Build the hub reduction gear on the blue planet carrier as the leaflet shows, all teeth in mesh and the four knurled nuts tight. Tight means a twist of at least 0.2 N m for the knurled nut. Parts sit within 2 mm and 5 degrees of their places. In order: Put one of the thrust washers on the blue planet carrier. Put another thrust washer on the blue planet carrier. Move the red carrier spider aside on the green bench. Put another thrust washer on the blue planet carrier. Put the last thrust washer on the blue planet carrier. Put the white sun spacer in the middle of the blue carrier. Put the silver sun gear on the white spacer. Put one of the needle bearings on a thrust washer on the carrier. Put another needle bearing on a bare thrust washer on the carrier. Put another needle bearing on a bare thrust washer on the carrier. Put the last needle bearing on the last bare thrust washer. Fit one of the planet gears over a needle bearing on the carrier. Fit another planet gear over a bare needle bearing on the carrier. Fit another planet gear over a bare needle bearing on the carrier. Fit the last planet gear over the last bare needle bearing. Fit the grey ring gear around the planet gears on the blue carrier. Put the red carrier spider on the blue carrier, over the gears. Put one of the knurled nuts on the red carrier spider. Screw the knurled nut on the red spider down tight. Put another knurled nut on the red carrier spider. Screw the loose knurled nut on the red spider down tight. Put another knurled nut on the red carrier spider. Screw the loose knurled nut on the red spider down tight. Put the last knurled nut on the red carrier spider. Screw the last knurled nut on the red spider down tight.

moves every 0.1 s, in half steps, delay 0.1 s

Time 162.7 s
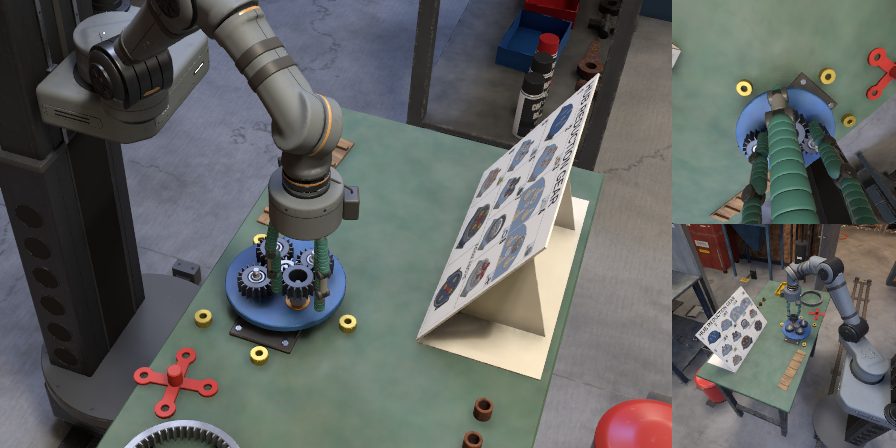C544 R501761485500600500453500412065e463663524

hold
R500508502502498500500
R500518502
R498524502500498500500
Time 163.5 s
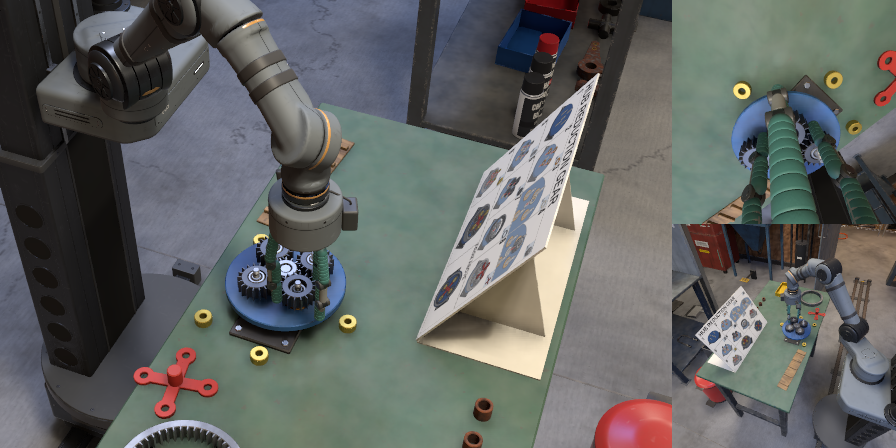C544 R501767486500600500455501411065e465665523

R498500500
hold
hold
R500500500500500500514
R500500500498500500506
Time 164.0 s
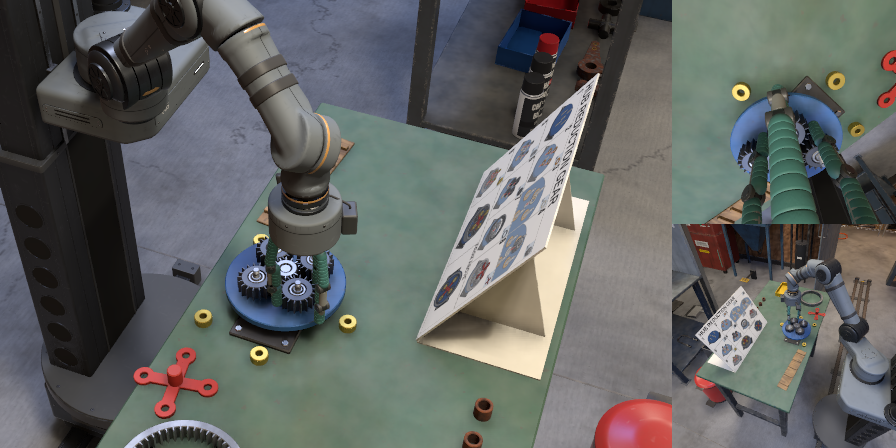C544 R501769486501600500455501411065e465665522

hold
hold
R500492500
R500478500
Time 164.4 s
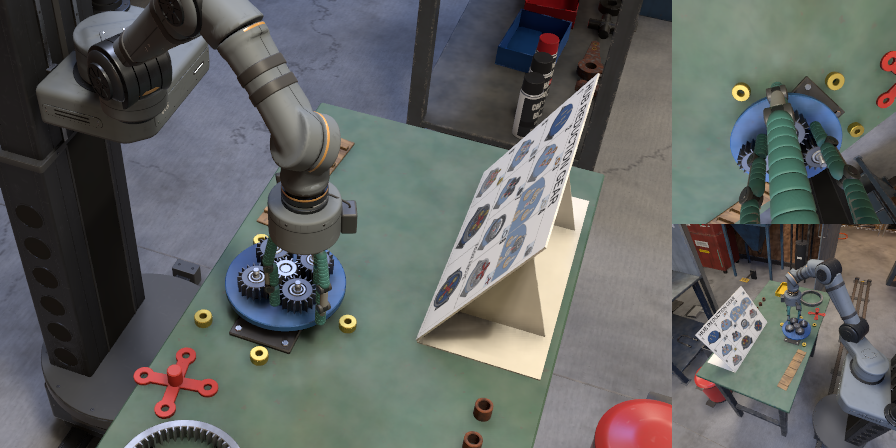C544 R501769486501600499455500411072e465665523

R500460502
R500442502
R500438500
R500448500
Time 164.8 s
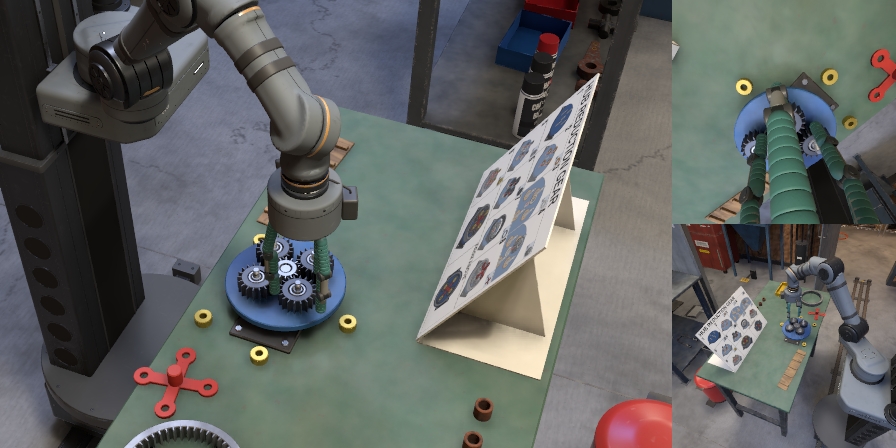C544 R501758486501600499455500411072e462661526

R500468500502500502500
R500486500
hold
hold
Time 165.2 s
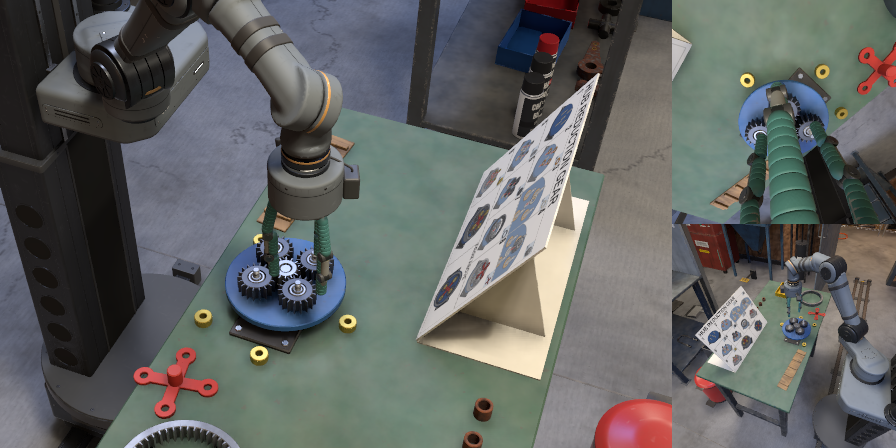C544 R501752486500600500455500411072e462660527

hold
B500497500
B500488500
B499475500
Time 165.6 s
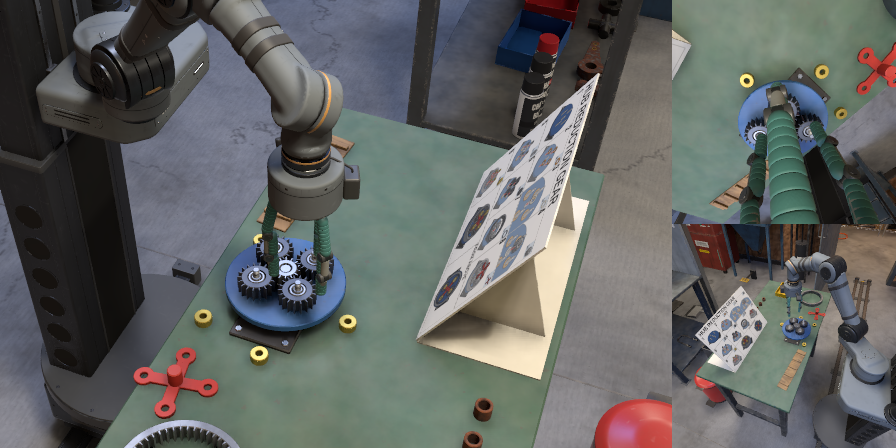C544 R500752485500600500455500411072e461660525

B499462500
B500452500
B500444500
B499439500
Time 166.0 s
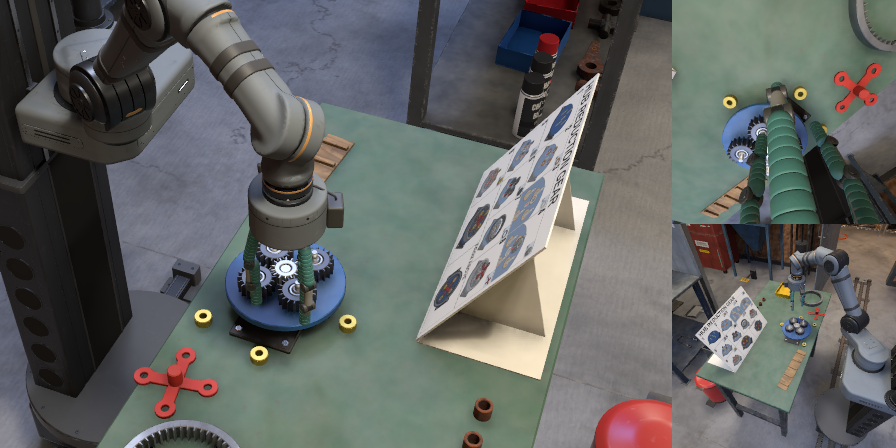C544 R494752469500600500455500411072e456660512

B499438500
B499438500
B499441500
B500447500
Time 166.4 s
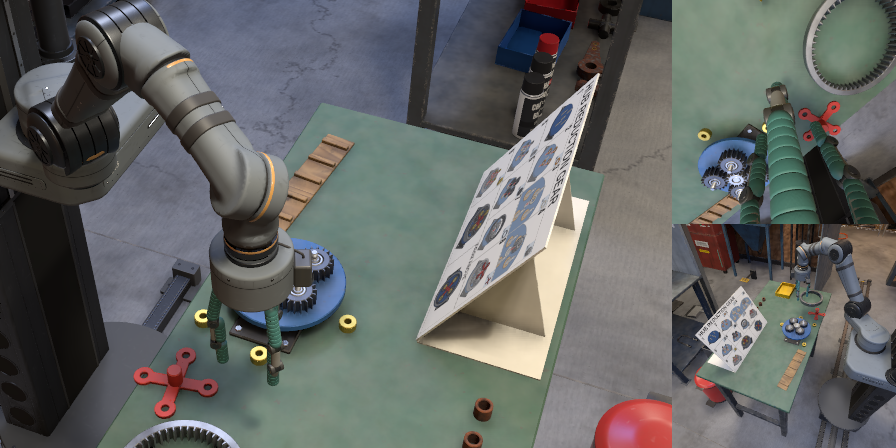C544 R484753441500600500455500411072e445660481

B500456499
B499467499
B500479500
hold
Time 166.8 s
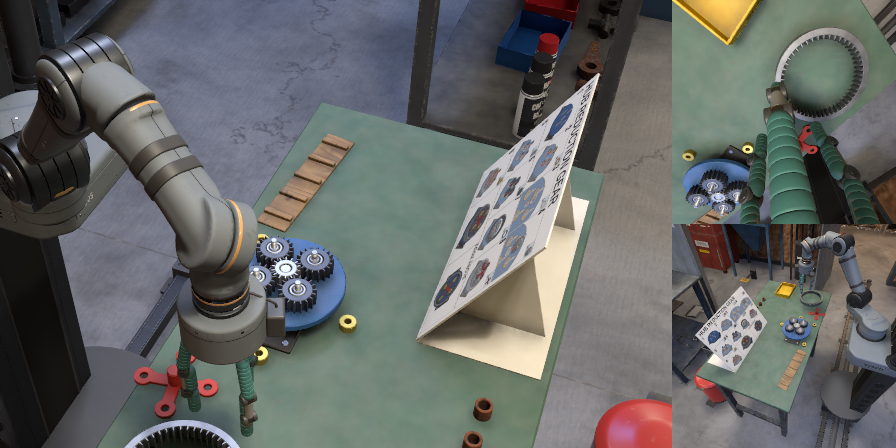C544 R478753427500600501455501411072e440660468

hold
hold
hold
hold
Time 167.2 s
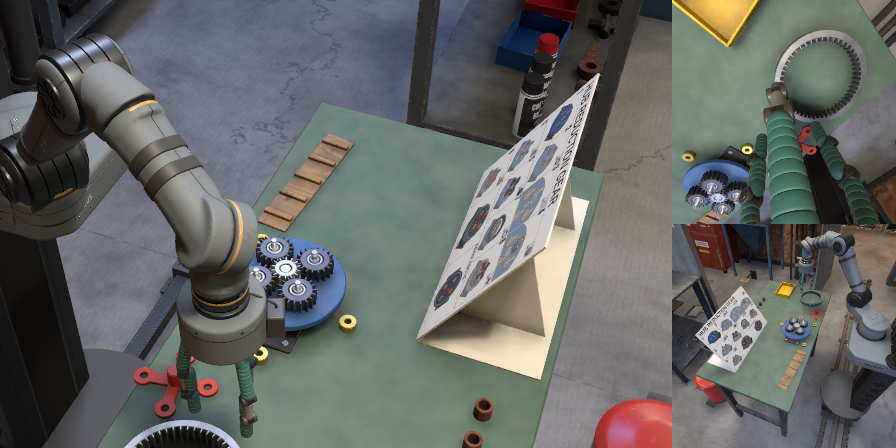C544 R479752427500600500455500411072e440660467

hold
hold
hold
R488518510500524500472
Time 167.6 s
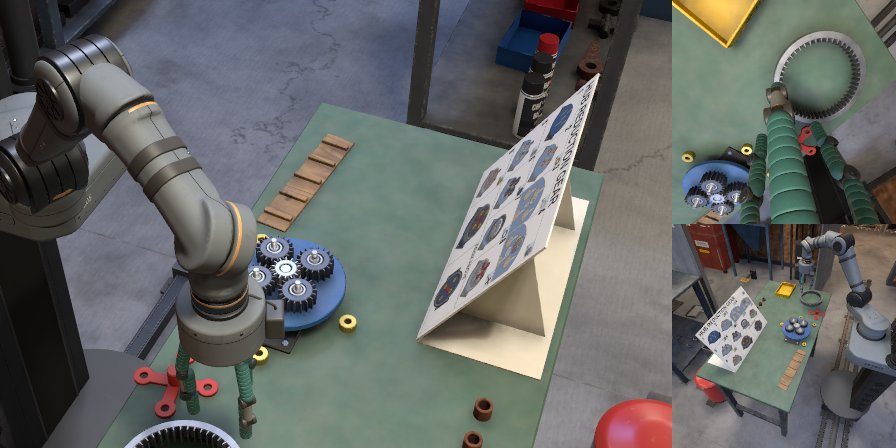C544 R478752426500600500455500411072e440660467

R474538521500552500500
R461552535500574500500
R457558541500584500500
R461556539500580500500
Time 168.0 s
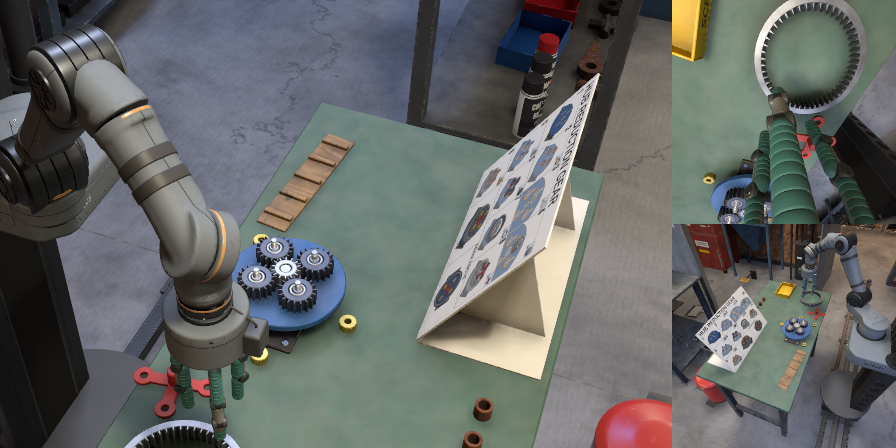C544 R472761432500600500423500437054e438658468

R469544529500564500500
R484526518500538500500
R494508506
hold
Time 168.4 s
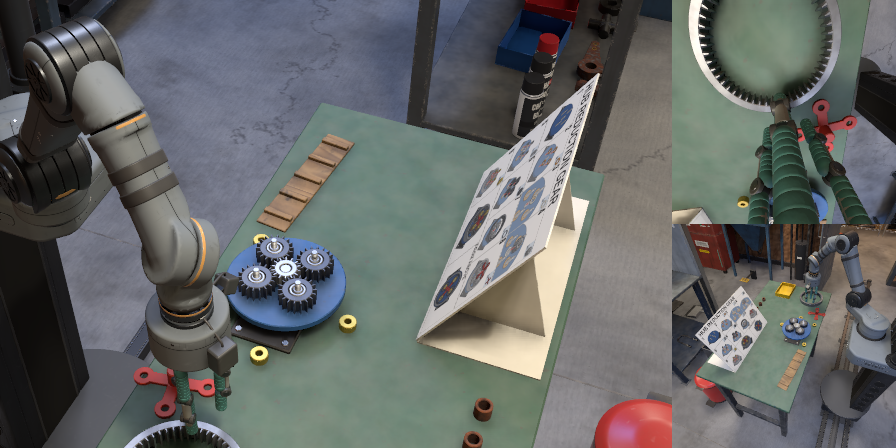C544 R467769437500600500404500471044e437657470

hold
R500514498
R500532498
R498544500
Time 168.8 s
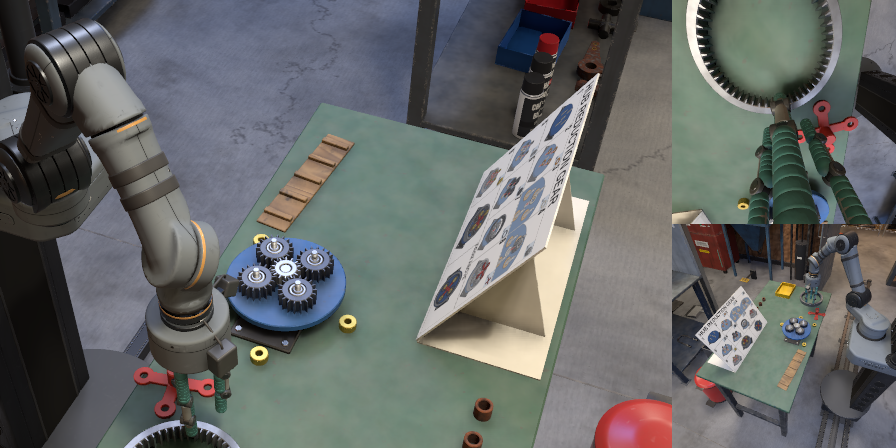C544 R467771437500600500404500471044e437657470

R500548500500500502500
R500542502
R502530502
R502516500
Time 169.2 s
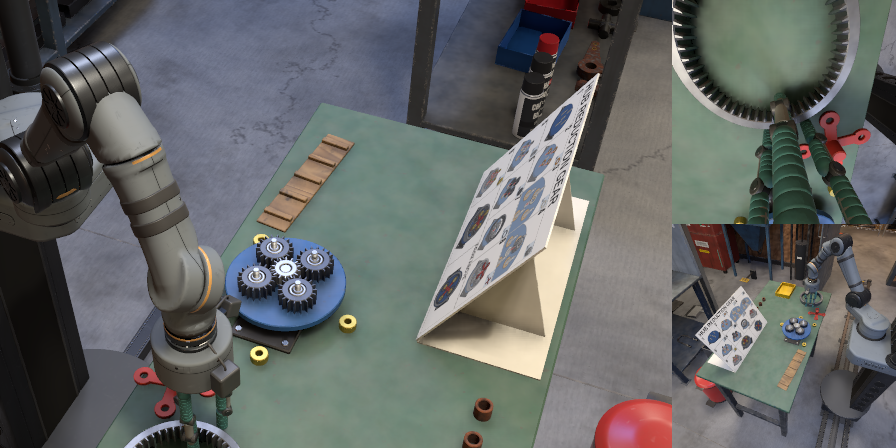C544 R467781437499600500404499471044e441662465

R500504500
hold
hold
hold
R500500500500498500460
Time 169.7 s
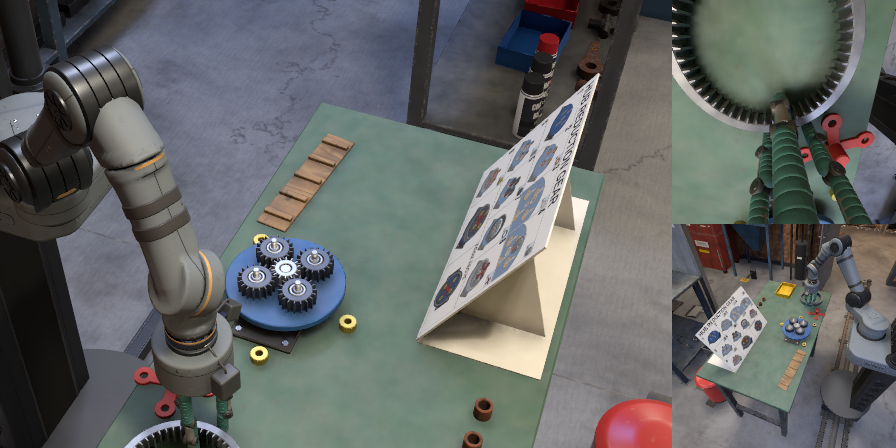C544 R467782437499600500404499471044e442662465

R500500500500498500460
R500500500500500500460
R500500500500500500464
hold
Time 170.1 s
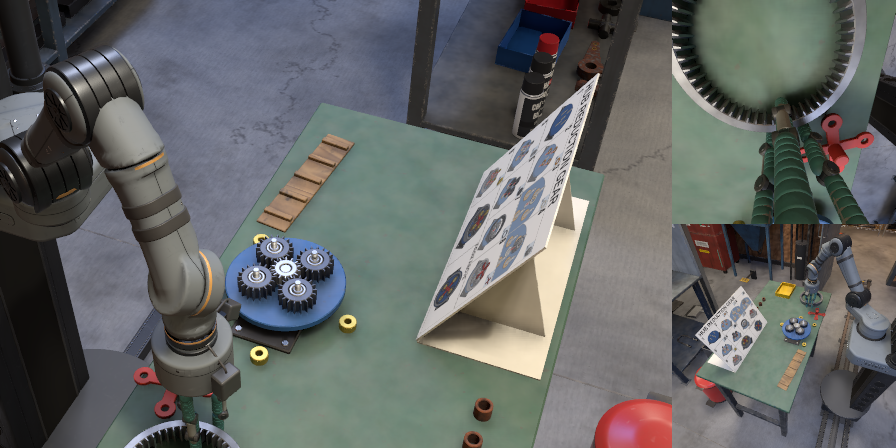C544 R467782437499600500405499470027e442662465

R500500500500500500500
hold
hold
R500496500504500500500
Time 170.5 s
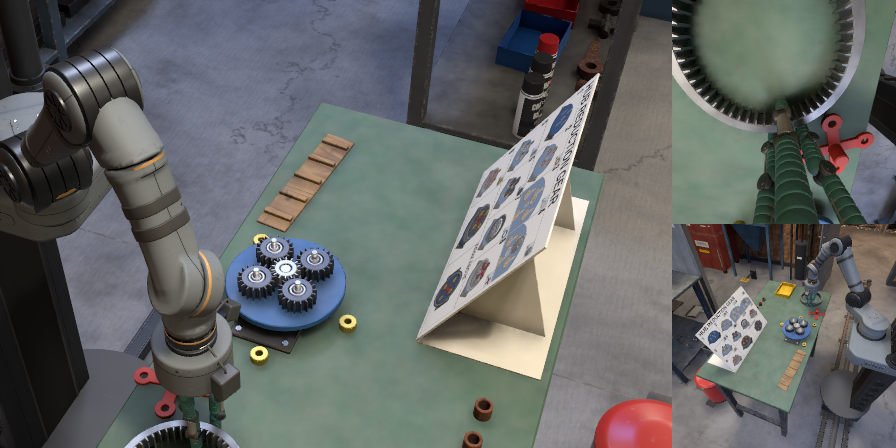C544 R467782437499600500405499470024e442662464

R500486498508500498500
R498472496516500496500
R498460492526502495500
R498454488530502493500
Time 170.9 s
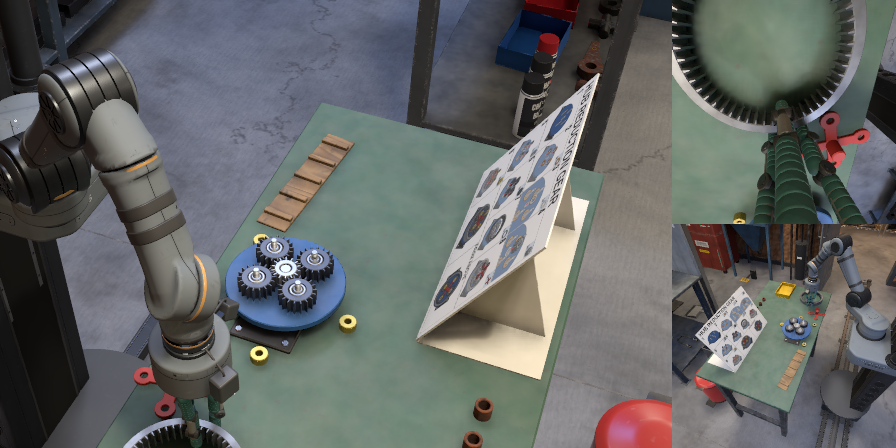C544 R467778436501600509405504470024e439663461

R496448484534502493500
R496448480536502491500
R494450478536502491500
R492456478532502491500
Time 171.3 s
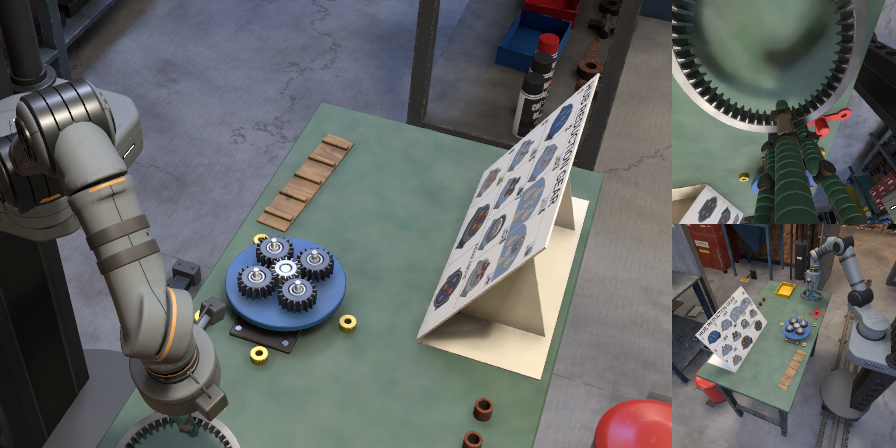C544 R466769434506595530405514472024e435667454

R494464480526502493500
R496476484518502496500
R498488492510502498500
hold
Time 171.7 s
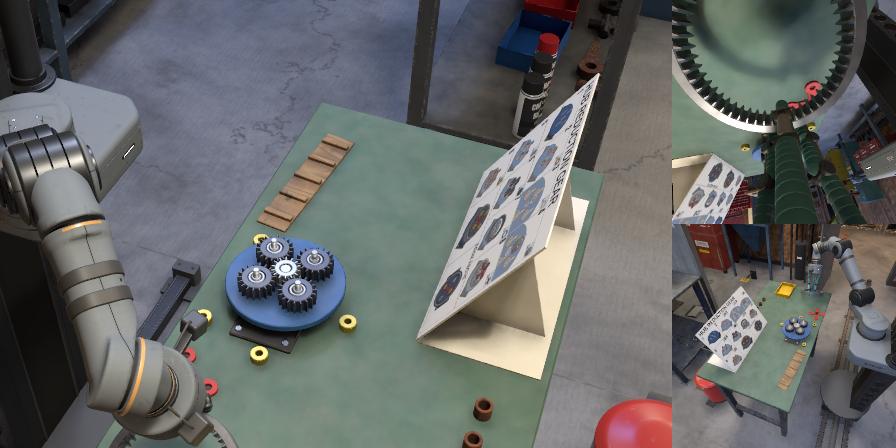C544 R465761429510587548406524476024e433677443

hold
R500476500
R502454506
R511442526498502500500
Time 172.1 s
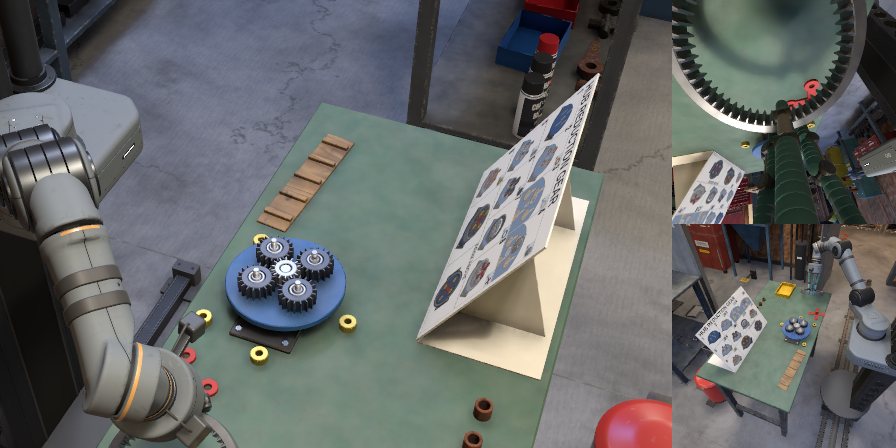C544 R465760429511586550406525477024e432677443

R521440552492504502500
R529444575492504502500
R532460583494504502500
R532474585496504502500
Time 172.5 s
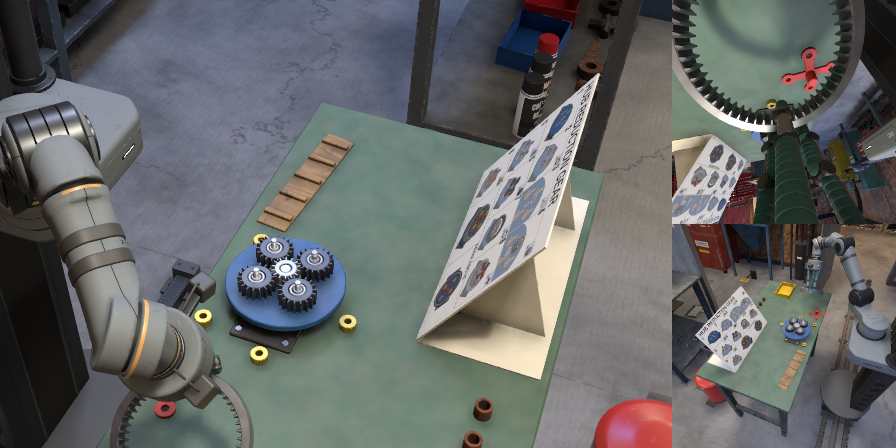C544 R469750440513586550405526480024e432668451

R532480587496504502500
R534480589494504502500
R538482589494504502500
R536482587494504502500e503470564
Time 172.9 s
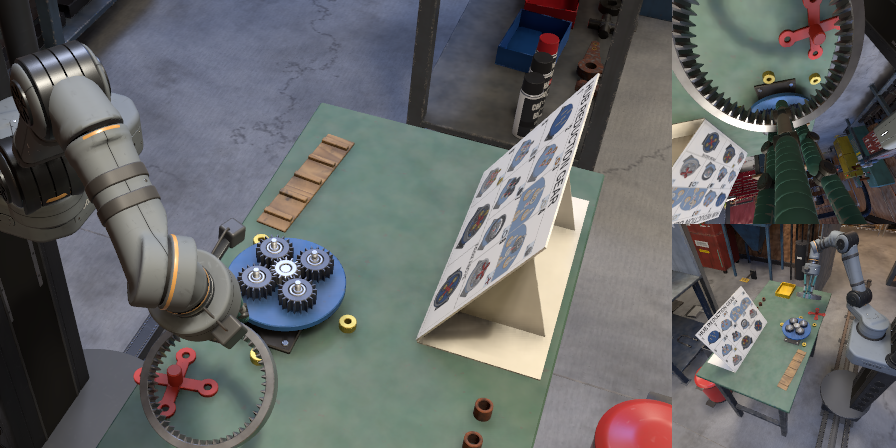C544 R477747459515585550405526484024e434659465

R534482587494504502500
R530482587494506502500
R532482589496506502500
R534482589496504502500
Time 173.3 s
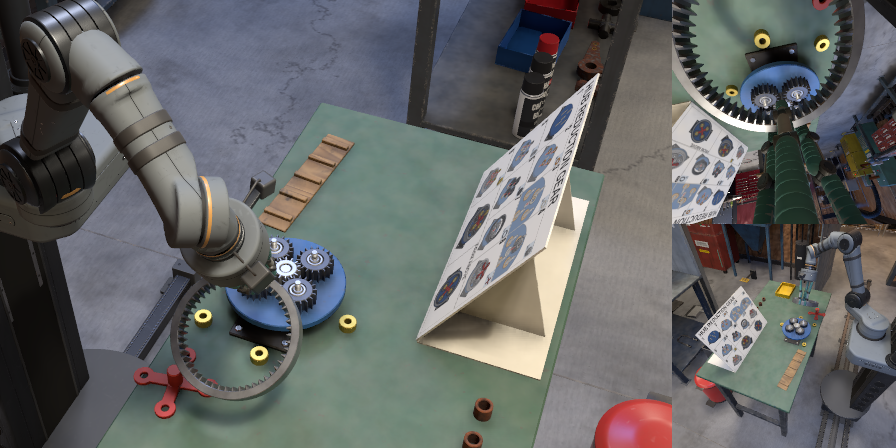C544 R486745481517585549404526489024e435652481

R534482587494504502500
R534480589494504502500
R532480589494504502500
R530482585494504502500
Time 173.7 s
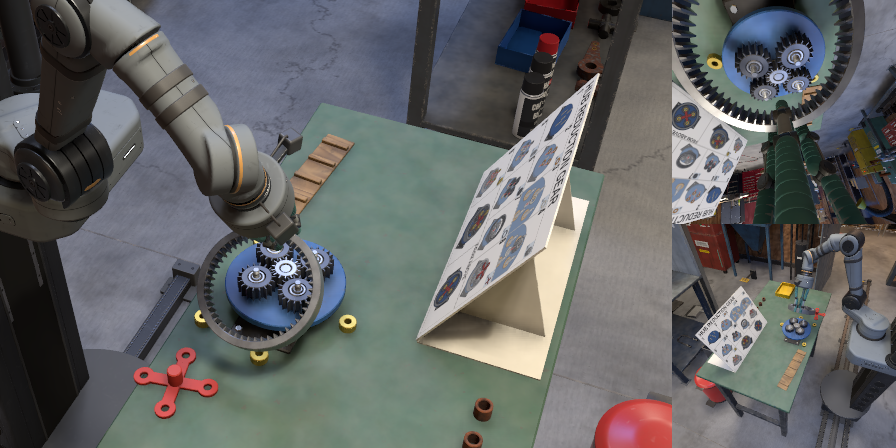C544 R493743498519585548404526492024e436650490

R529484577
R521486558496500502500
R511488540
R502490518
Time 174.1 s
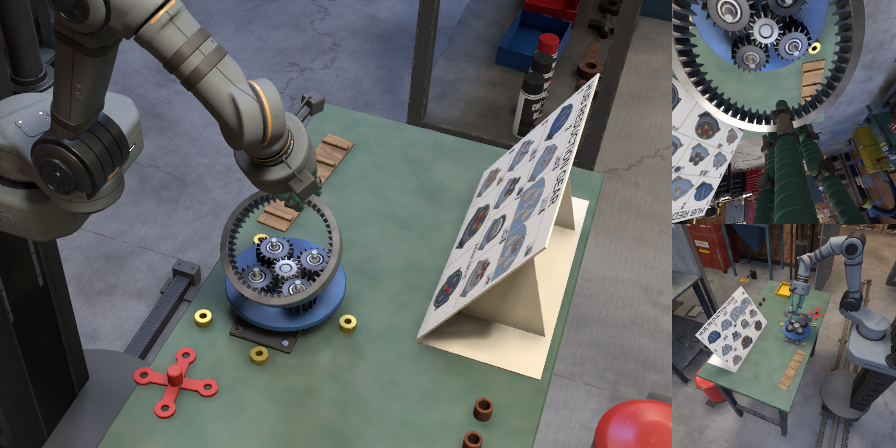C544 R499741515520585548404526495024e437648499

R498490504
hold
R498494498492500504500
R496494498
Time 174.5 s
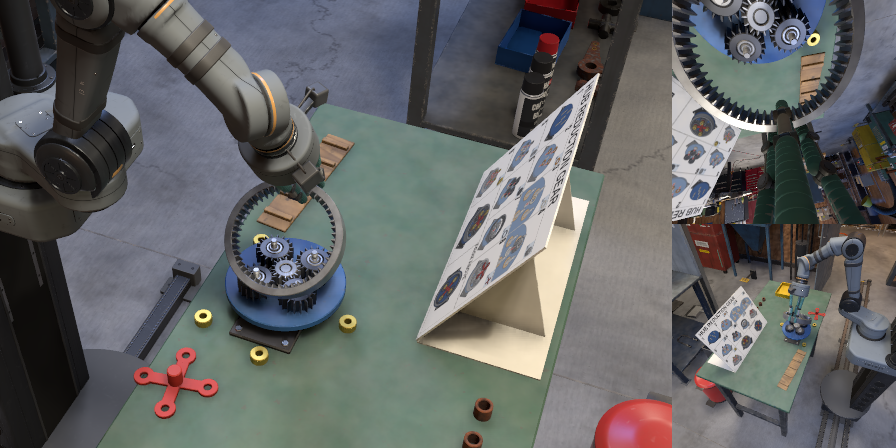C544 R500740517520585548404526495024e437648501

R496492498492500504500
R496492498492500502500
R496492498492500502500
hold
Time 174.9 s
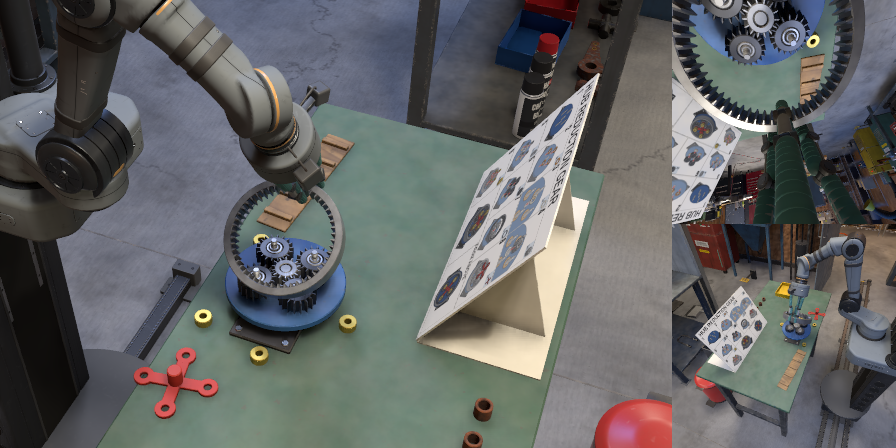C544 R500741517520586547403525495024e437648501

hold
hold
R498494498
R496500496
R494508494
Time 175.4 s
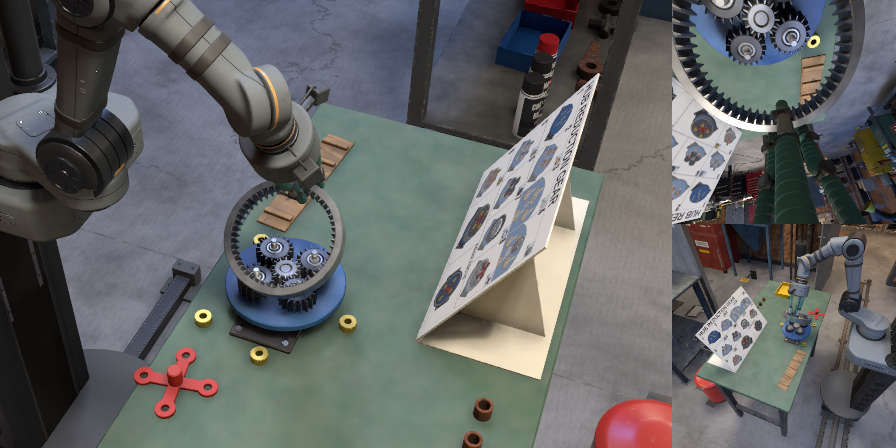C544 R500741517520586546403525494024e437648501

R494518496488500506500
R500524506478500510500
R506530518470500513500
R510536522464498515500
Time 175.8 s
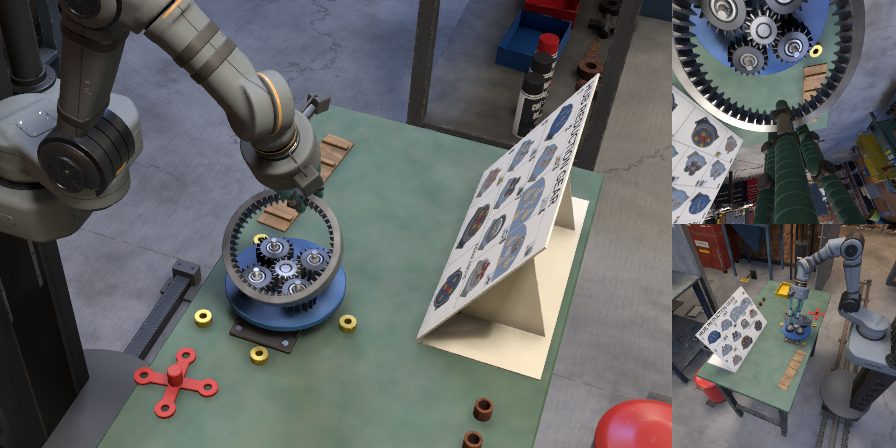C544 R500746517518589542403522493024e440648503

R510538520460498515500
R508538518460498515500
R506536518462498515500
R504534514466498513500
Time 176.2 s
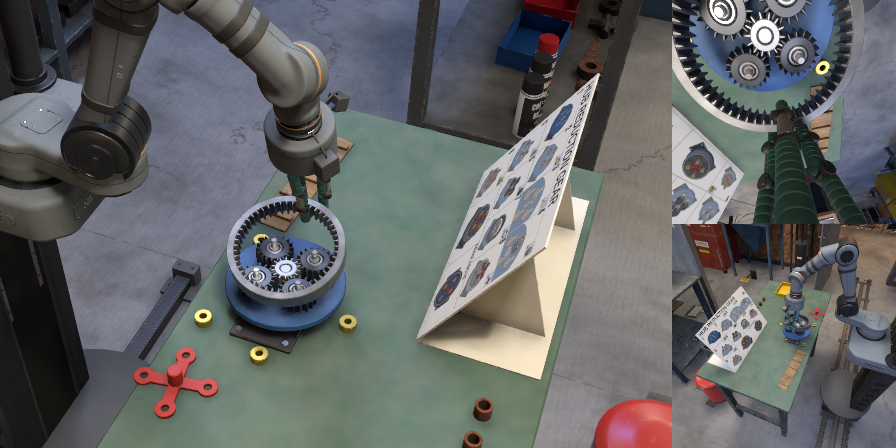C544 R502757522506599516401507489024e452649517

R502524506472498509500
R498514502478498508500
R498504500484498506500
R498498500
